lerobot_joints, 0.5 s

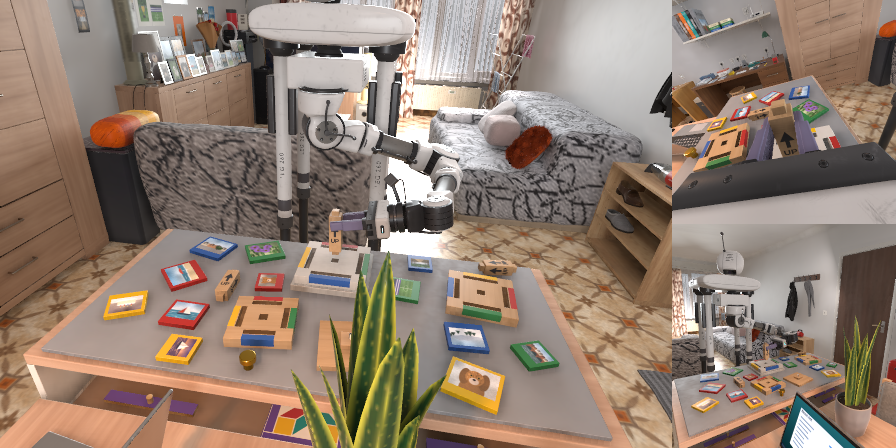R joints -112 74 98 120 29 79 88, 512 89 151, 3 -98 -20, -100 -2 -4, 27. Torso joints 677. Base. Camera 1322 211 568, -88 -13 -46, -17 99 3
{"j1.pos": -111.5, "j2.pos": 74.4, "j3.pos": 97.7, "j4.pos": 120.3, "j5.pos": 29.1, "j6.pos": 79.4, "j7.pos": 88.4, "grip.pos": 24, "t1.pos": 677.2, "forward.pos": 0.0, "left.pos": 0.0, "turn_left.pos": 0.0}

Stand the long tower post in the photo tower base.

{"j1.pos": -111.7, "j2.pos": 73.2, "j3.pos": 100.7, "j4.pos": 118.7, "j5.pos": 29.0, "j6.pos": 80.4, "j7.pos": 89.8, "grip.pos": 0, "t1.pos": 677.6, "forward.pos": -0.1, "left.pos": 0.3, "turn_left.pos": 0.0}
